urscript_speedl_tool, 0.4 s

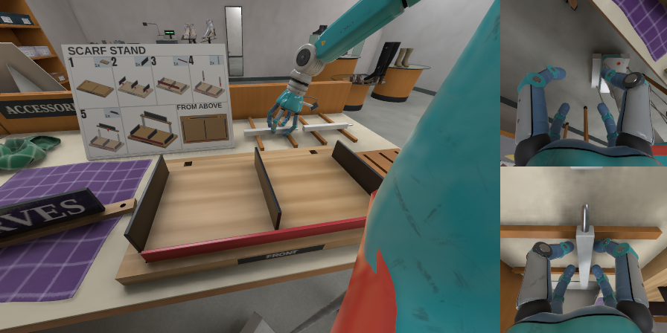R 97 257 541, -33 94 -4, -54 -22 -81, 42, tips 0 -28 123, 28 0 123, 0 28 123, -28 0 123. L -447 51 -127, 0 100 0, -5 0 100, 70, tips 0 42 123, 42 0 123, 0 -42 123, -42 0 123. Base. Head -48 38. Camera 283, 0 62 79, 100 0 0

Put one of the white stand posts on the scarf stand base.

speedl(in_tool([0.000, 0.000, 0.000, 0.00, 0.00, 0.00]), a=5) # right
rq_move(218) # right
set_thumb([0.000, 0.028, 0.000]) # right
set_index([-0.030, 0.000, 0.000]) # right
set_middle([0.000, -0.031, 0.000]) # right
set_ring([0.030, 0.000, 0.000]) # right
speedl(in_tool([0.000, 0.000, 0.000, 0.00, 0.00, 0.00]), a=5) # left
rq_move(114) # left
set_thumb([0.000, 0.000, 0.000]) # left
set_index([0.000, 0.000, 0.000]) # left
set_middle([0.000, 0.000, 0.000]) # left
set_ring([0.000, 0.000, 0.000]) # left
set_base([0.000, 0.000, 0.000])
set_head([0.00, 0.00])
